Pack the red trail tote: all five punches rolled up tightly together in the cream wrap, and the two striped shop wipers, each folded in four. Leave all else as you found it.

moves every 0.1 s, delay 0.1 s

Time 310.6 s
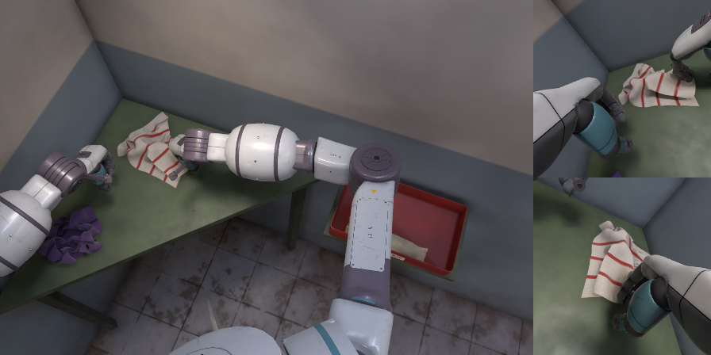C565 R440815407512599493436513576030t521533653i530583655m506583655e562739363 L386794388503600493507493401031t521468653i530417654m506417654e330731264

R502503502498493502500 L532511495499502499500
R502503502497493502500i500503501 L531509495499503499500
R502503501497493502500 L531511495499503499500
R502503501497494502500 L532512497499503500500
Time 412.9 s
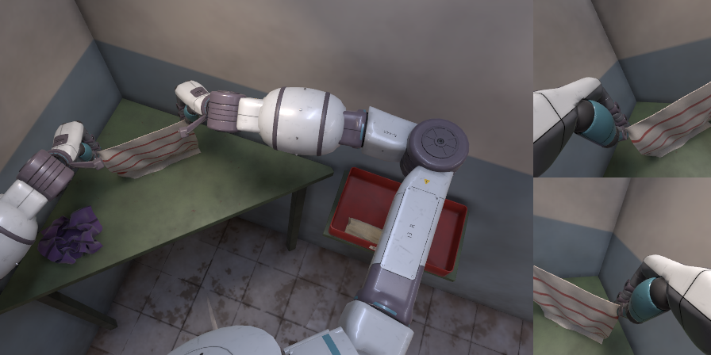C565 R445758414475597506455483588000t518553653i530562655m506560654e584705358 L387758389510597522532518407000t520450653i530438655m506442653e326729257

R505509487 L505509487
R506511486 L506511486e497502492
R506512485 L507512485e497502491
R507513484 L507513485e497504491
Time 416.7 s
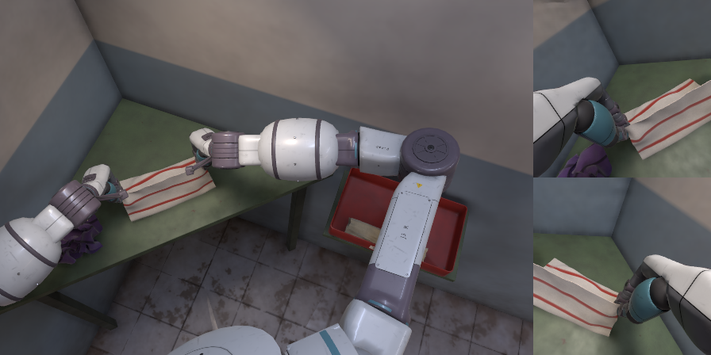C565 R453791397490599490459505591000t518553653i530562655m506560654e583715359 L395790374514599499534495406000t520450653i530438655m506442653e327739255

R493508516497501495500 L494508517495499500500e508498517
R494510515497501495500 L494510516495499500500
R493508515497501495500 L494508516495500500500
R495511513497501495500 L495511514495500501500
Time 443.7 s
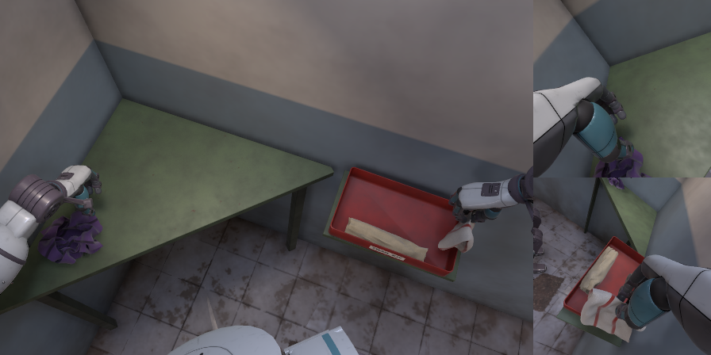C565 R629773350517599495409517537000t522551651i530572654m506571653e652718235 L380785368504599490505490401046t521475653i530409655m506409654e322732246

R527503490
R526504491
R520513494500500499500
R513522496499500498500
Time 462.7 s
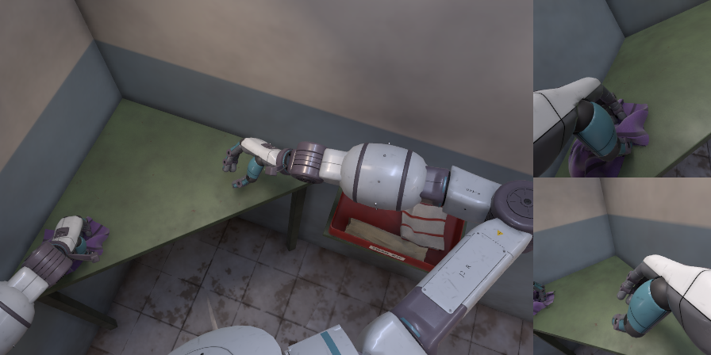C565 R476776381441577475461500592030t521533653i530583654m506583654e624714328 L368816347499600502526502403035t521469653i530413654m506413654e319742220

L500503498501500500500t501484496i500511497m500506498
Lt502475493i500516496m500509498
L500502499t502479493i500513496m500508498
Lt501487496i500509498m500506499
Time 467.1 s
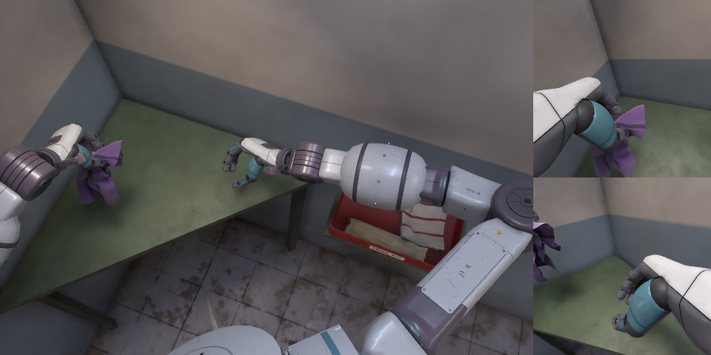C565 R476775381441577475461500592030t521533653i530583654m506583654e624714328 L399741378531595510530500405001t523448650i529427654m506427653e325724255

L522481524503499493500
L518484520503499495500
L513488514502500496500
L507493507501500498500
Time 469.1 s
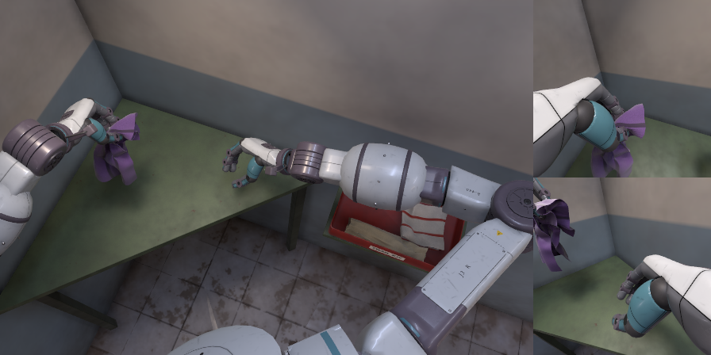C565 R476776381441577475461500592030t521533653i530583654m506583654e624714328 L409733388540591513531500405001t523448650i530427654m506427653e330723267

hold
hold
hold
hold
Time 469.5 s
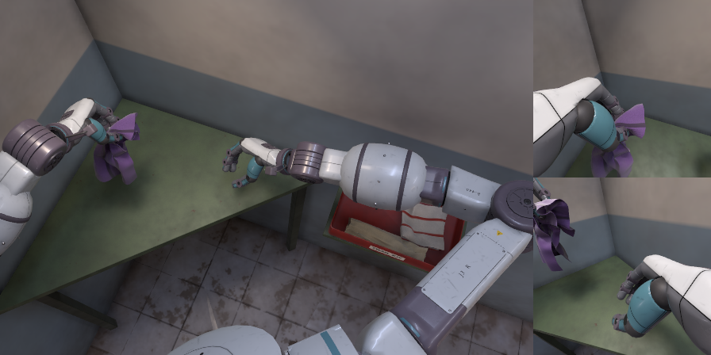C565 R476776381441577475461500592030t521533653i530583654m506583654e624714328 L409733388540591513531500405001t523448650i530427654m506427653e330723267

hold
hold
hold
R495499501499499501500
R490499502498498503500
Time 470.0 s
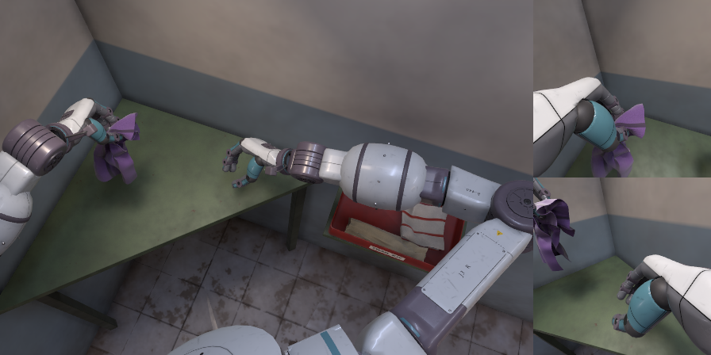C565 R476776381441577475461500592030t521533653i530583654m506583654e624714328 L409733388540591513531500405001t523448650i530427654m506427653e330723267

R483498503497496504500
R478498503496495505500t500499500m500501500
R476498504496495506500
R476498504496495506500
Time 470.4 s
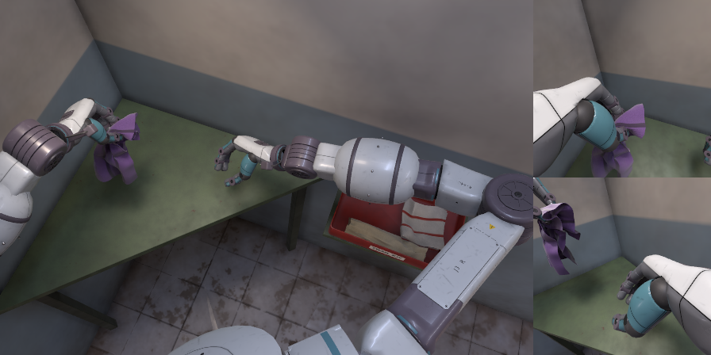C565 R470774382439573469456501590030t521533653i530583654m506583654e620714332 L409733388540591513531500405001t523448650i530427654m506427653e330723267

R476498504496494506500
R476497504496494506500i500501500
R476498504496495506500
R476498504496495506500e482509515
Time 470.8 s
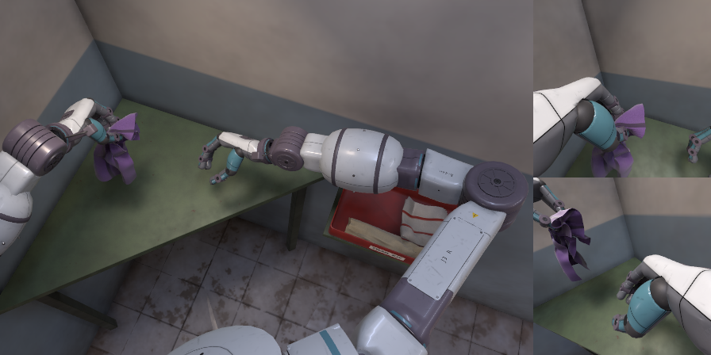C565 R459773383436565459448503585031t521532653i530583654m506584654e613716340 L409733388540591513531500405001t523448650i530427654m506427653e330723267

R477498504496495506500
R476498504496495506500
R476499504496495506500
R476498504496495506500
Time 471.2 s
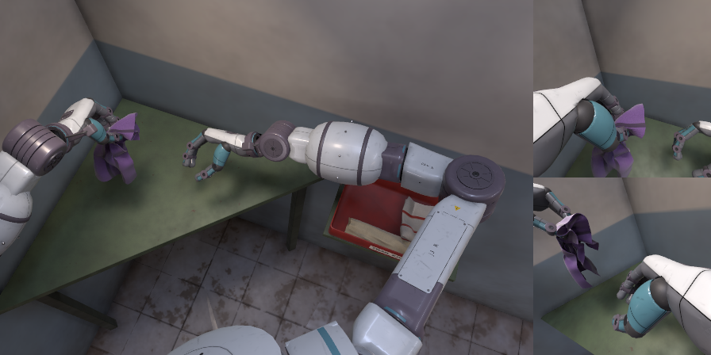C565 R448772384434556449441503580032t521532653i530584654m506584654e603724347 L409733388540591513531500405001t523448650i530427654m506427653e330723267

R476498504496495506500
R476498503496495506500t500499500i500501500m500501500
R476498503496495506500
R475498503495495506500
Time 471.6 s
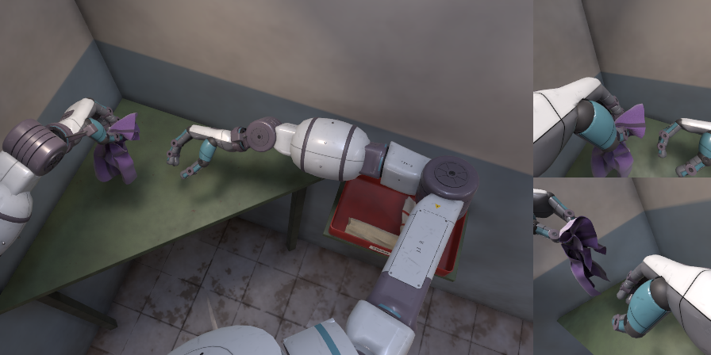C565 R439770385434548442435503576032t521532653i530584654m506584654e596731350 L409733388540591513531500405001t523448650i530427654m506427653e330723267

R475499504495495506500e474521510
R475499504496495506500
R475497504496495506500
R476499503496495506500
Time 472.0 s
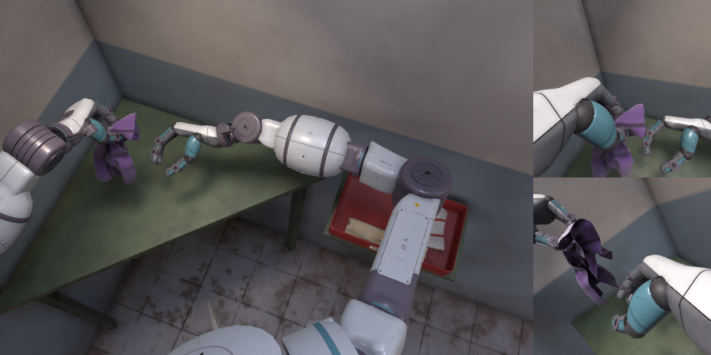C565 R429769386436539434429502570033t521531653i530585654m506585654e586740354 L409733388540591513531500405001t523448650i530427654m506427653e330723267

R480499503497496505500
R486500502497497503500
R493499501
hold
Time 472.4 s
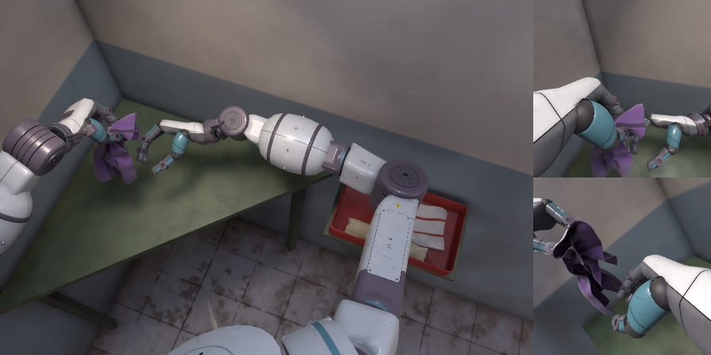C565 R420768387438531428424501565033t521531653i530585654m506585654e575748356 L409733388540591513531500405001t523448650i530427654m506427653e330723267

R500499500
hold
hold
hold
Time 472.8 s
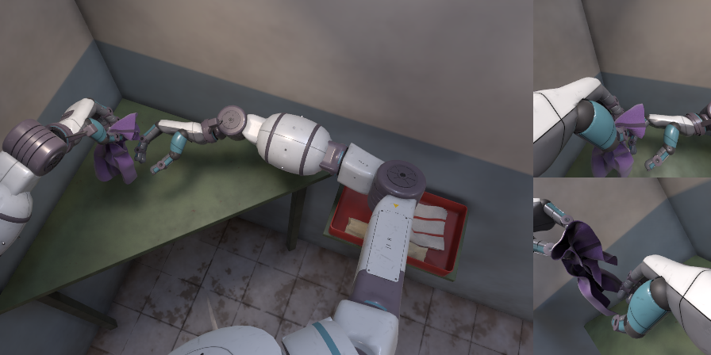C565 R420768387438531428424500565033t521531653i530585654m506585654e575748356 L409733388540591513531500405001t523448650i530427654m506427653e331723267

hold
hold
hold
hold
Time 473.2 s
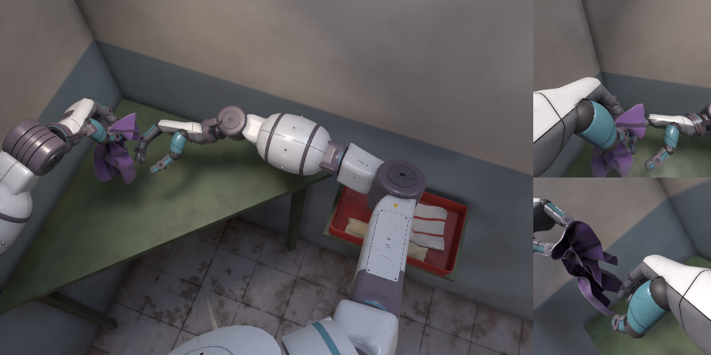C565 R420768387438531428424500565033t521531653i530585654m506585654e575748356 L409733388540591513531500405001t523448650i530427654m506427653e330723267

hold
hold
hold
hold
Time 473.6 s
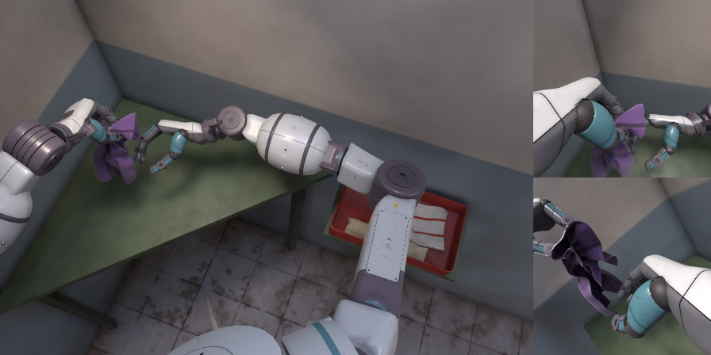C565 R420768387438531428424500565033t521531653i530585654m506585654e575748356 L409733388540591513531500405001t523448650i530427654m506427653e330723267

hold
hold
R498501497
R495502494
R491504489
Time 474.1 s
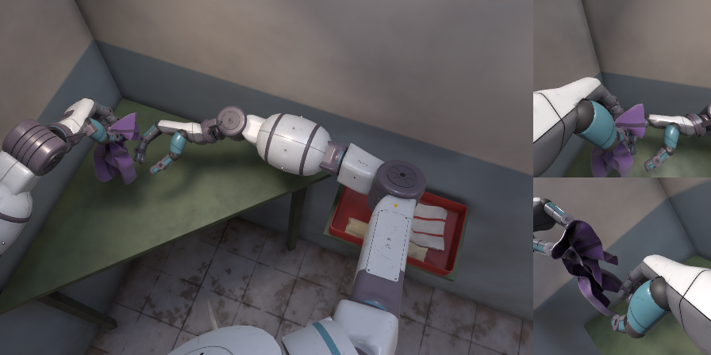C565 R419768386438531428424500565033t521531653i530585654m506585654e575748356 L409733388540591513531500405001t523448650i530427654m506427653e330723267

R489505487
R488506485e496501501
R488505486e496501501
R490504488e496501501
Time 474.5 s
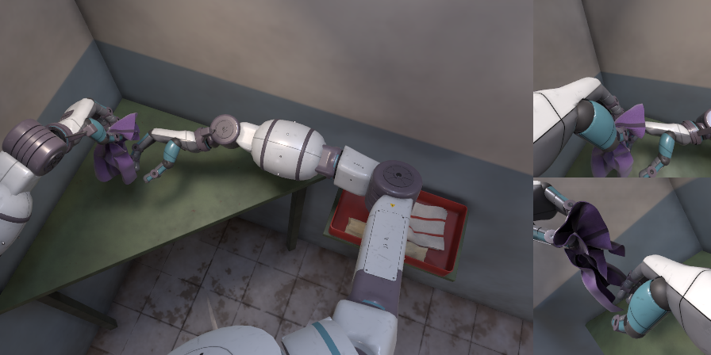C565 R415770381438531428424501565033t521531653i530585654m506585654e574749357 L409733388540591513531500405001t523448650i530427654m506427653e330723267

R493503491e497501501
R496502495e499501500
hold
R500500500
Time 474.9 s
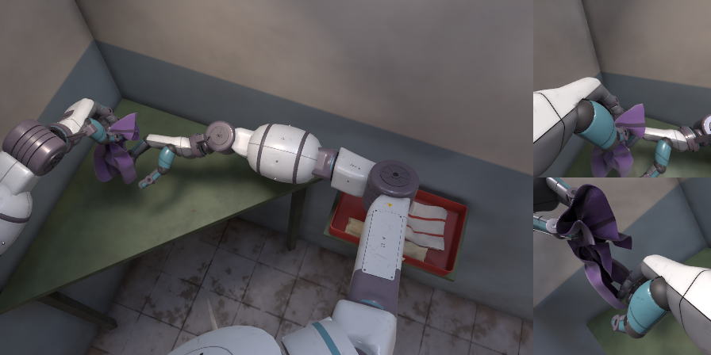C565 R412771377438531428424501565033t521531653i530585654m506585654e572749357 L409733388540591513531500405001t523448650i530427654m506427653e330723267

Rt500501500i500499500m500499500
Rt500504500i500496500m500495500
hold
Rt500503500i500496500m500495500
Rt500503500i500496500m500495500
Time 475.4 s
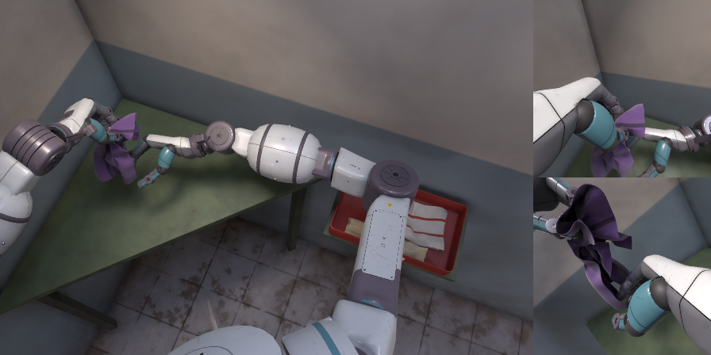C565 R412771378438531428424501565026t521535653i530581654m506580654e572749357 L409733388540591513531500405001t523448650i530427654m506427653e330723267

Ri500496500m500495500
Rt500503500i500496500m500495500
Rt500503500i500496500m500495500
Rt500503500i500496500m500495500
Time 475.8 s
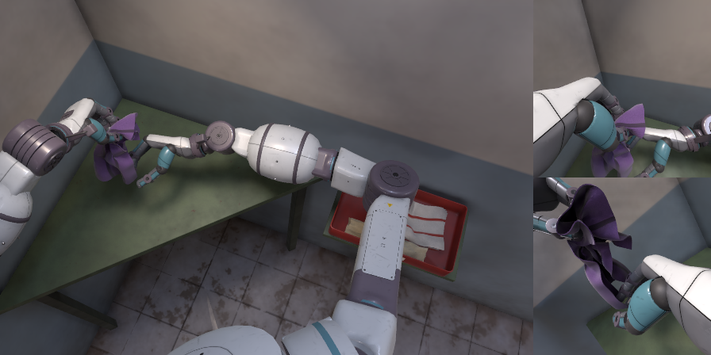C565 R412771378438531428424501565017t521538653i530576654m506574654e572749357 L409733388540591513531500405001t523448650i530427654m506427653e330723267

Rt500503500i500495500m500495500
Rt500503500i500495500m500495500
Rt500504500i500495500m500495500
Rt500504500i500495500m500496500
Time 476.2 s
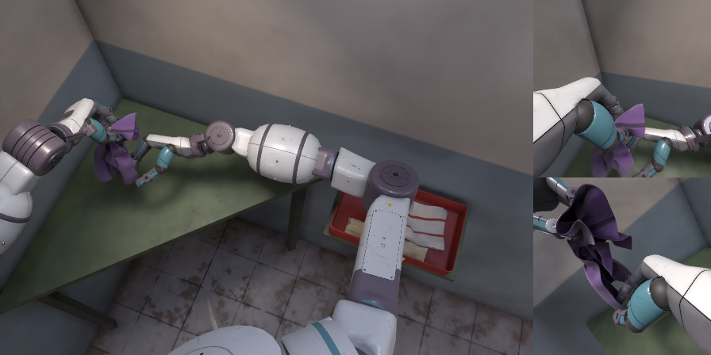C565 R412771378438531428424501565007t522541653i530570655m506568655e572749357 L409733388540591513531500405001t523448650i530427654m506427653e330723267

Rt500504500i500495500
Rt500504500i500495500m500498500
Rt500504501i500494500m500495500
Rt500505500
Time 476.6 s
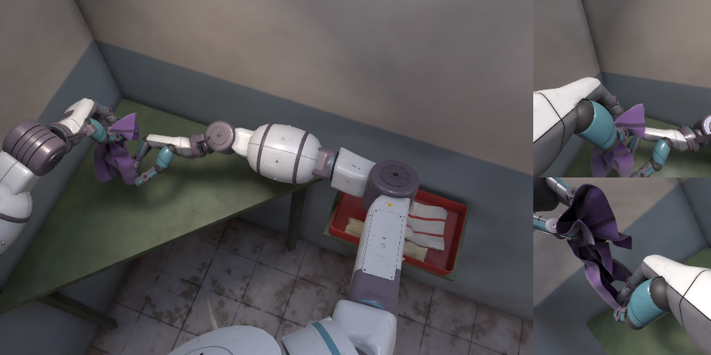C565 R412771378438531428424501565000t522545653i530566655m506565655e572749357 L409733388540591513531500405001t523448650i530427654m506427653e330723267

Rt500507499
Rt501514496i499490497m500495498
Rt502524492i499484494m501491496
Rt503533487i499479491m501488494
Rt503532487
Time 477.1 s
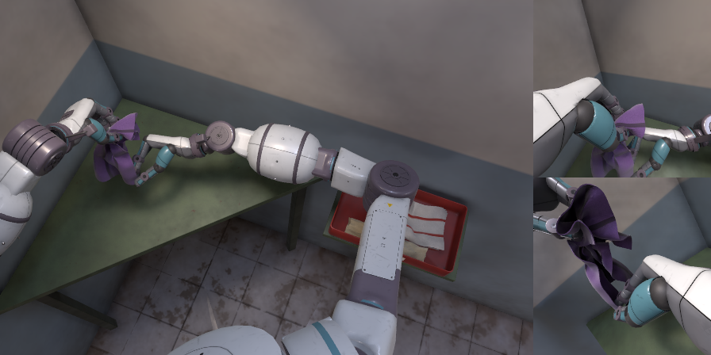C565 R412771378438531428424501565000t521544654i530564655m505563656e572749357 L409733388540591513531500405001t523448650i530427654m506427653e330723267

Ri499479491
hold
hold
hold
